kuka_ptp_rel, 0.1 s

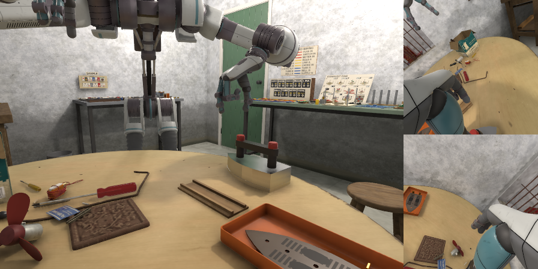R joints 82 58 -52 131 -126 93 -119, 612 -211 423, 0 0 -100, 100 0 0, 119, tips 21 -14 152, 30 130 154, 6 130 155. L joints 43 69 -36 124 89 -62 -39, 496 251 217, 0 1 -100, -21 98 1, 50, tips 22 -10 152, 21 -106 154, 9 -54 92. Torso joints 502. Base. Camera 1236 -54 291, -95 25 -21, 25 97 0

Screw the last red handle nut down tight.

R: PTP_REL {A1 0.02, A2 -0.05, A3 -0.02, A4 -0.04, A5 -0.02, A6 0.03, A7 -0.01}
L: PTP_REL {A1 -0.56, A2 1.24, A3 0.54, A4 1.63, A5 -1.58, A6 1.26, A7 4.40}
L: GRIP(65.0)
L: SET_thumb({thumb_x 0.1, thumb_y 3.4, thumb_z -0.3})
L: SET_index({index_x 0.0, index_y -3.7, index_z -0.3})
